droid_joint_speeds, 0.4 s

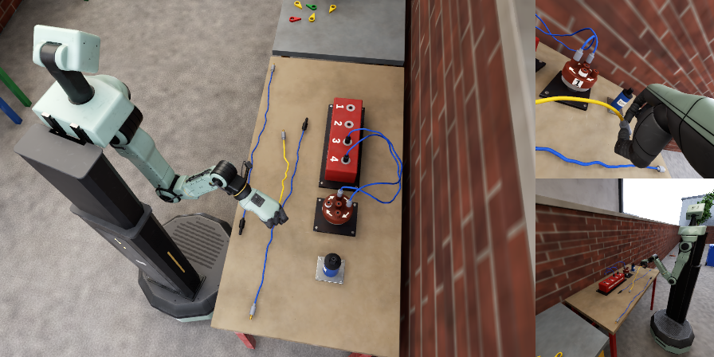R joints 83 3 136 -14 -88 9, 98 -492 1001, -8 -26 -96, -15 -95 27, 5, tips 22 39 129, 24 71 132, 8 55 73, -14 52 65. Torso joints 646. Base. Camera -394 -768 2345, 42 24 -88, 41 -91 -6

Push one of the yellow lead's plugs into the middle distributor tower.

[0.09, 0.12, -0.01, 0.23, -0.01, 0.60, 1.00, 0.003, -0.001, -0.002, 0.000, 0.000, 0.000, 0.000, -0.003, 0.008, 0.001, -0.002, 0.004, 0.000, 0.000, 0.000, 0.000]
